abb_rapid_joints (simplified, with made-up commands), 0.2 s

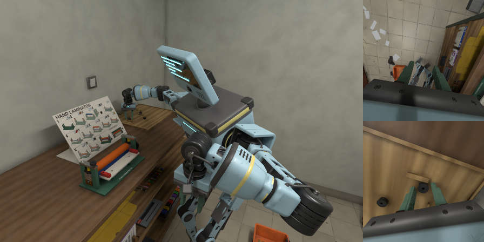R joints 115 100 -100 56 -84 81 -112, 228 -821 32, -1 -1 -100, 92 -38 0, 39. L joints 126 71 -75 123 107 -109 -94, 380 338 221, 0 0 -100, 51 -86 0, 48. Torso joints 417. Base. Camera 672 726 719, -48 -78 -41, -86 50 5
T_ROB_R: MoveAbsJ [115.0,99.8,-100.2,55.8,-84.3,81.2,-112.0], v10, fine, tool0;
T_ROB_R: g_MoveTo 38.7;
T_ROB_L: MoveAbsJ [126.5,71.3,-75.3,123.1,107.2,-108.6,-94.3], v10, fine, tool0;
T_ROB_L: g_MoveTo 48.2;
Set_torso [416.6];
Set_base [0.0,0.0,0.0];

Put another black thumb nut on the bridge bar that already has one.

T_ROB_R: MoveAbsJ [114.5,99.6,-101.4,55.6,-83.1,79.7,-112.1], v40, fine, tool0;
